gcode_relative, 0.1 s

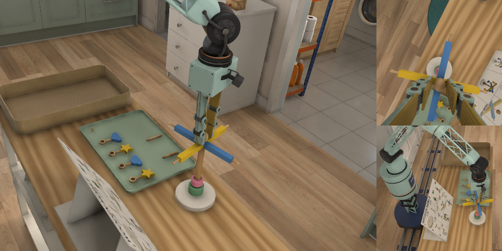R 804 -355 272, 0 0 -100, -94 -34 0, 37. Camera 195 -1041 946, 51 64 -58, 82 -57 9

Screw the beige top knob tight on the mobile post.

G91 G1 X0.0 Y0.0 Z0.0 A0.0 B0.0 C0.0 S23.1
